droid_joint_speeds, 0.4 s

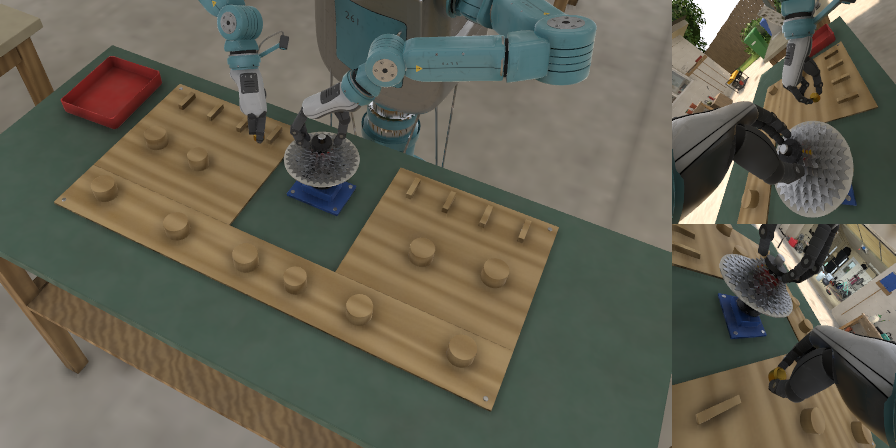R joints 118 29 -114 112 68 -42 50, 507 -26 72, 0 0 -100, 70 71 0, 8, tips 15 31 124, 15 63 125, 7 45 63. L joints 129 51 -113 117 95 -44 14, 500 139 147, 1 -1 -100, -62 78 -2, 44, tips 16 -17 125, 24 -76 125, 6 -76 126. Torso joints 220. Base. Camera 1160 662 960, -50 -36 -79, -61 79 2

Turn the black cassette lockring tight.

[0.03, 0.01, 0.01, 0.02, 0.01, -0.01, 0.00, 1.00, 0.000, 0.000, 0.000, 0.000, 0.000, 0.000, 0.000, 0.000, 0.000, -0.03, -0.26, 0.20, 0.39, -1.10, -0.97, 2.50, 0.54, 0.000, 0.000, 0.000, 0.000, 0.000, 0.000, 0.000, 0.000, 0.000, -0.009, 0.000, 0.000, 0.000]
